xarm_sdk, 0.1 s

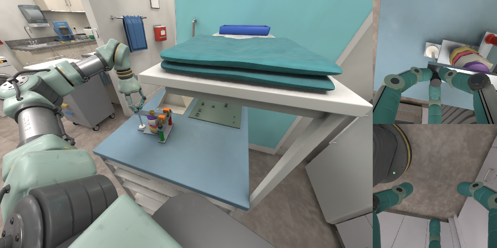R 233 -440 57, 0 0 -100, -3 -100 0, 70, tips 0 -43 147, 38 22 147, -37 21 147. L 390 546 142, 1 -7 -100, 90 -43 3, 12, tips 0 14 147, 11 -7 146, -13 -7 146. Base. Head 34 40. Camera 93 48 482, 63 43 -65, 56 -83 0
right.set_servo_cartesian([233.4, -439.9, 56.8, 179.8, 0.1, -1.9])
right.set_gripper_position(421)
right.move_thumb(0.0, -42.9, 146.6)
right.move_index(37.8, 22.1, 146.9)
right.move_middle(-37.3, 21.5, 146.7)
left.set_servo_cartesian([390.2, 545.8, 142.3, 178.1, 3.3, 64.2])
left.set_gripper_position(71)
left.move_thumb(0.0, 14.3, 146.5)
left.move_index(10.8, -6.7, 146.2)
left.move_middle(-12.6, -7.5, 146.0)
base.move(0.0, 0.0, 0.0)
head.move(34.3, 40.1)

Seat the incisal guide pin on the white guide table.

right.set_servo_cartesian([233.3, -440.1, 56.7, 179.9, 0.1, -1.9])
right.move_thumb(0.0, -43.0, 146.6)
right.move_index(37.3, 21.8, 146.3)
right.move_middle(-37.3, 21.6, 146.8)
left.set_servo_cartesian([389.7, 546.4, 139.5, 178.0, 3.3, 64.3])
left.set_gripper_position(0)
left.move_thumb(0.0, 11.8, 145.0)
left.move_index(8.3, -4.7, 144.7)
left.move_middle(-9.1, -5.5, 144.5)
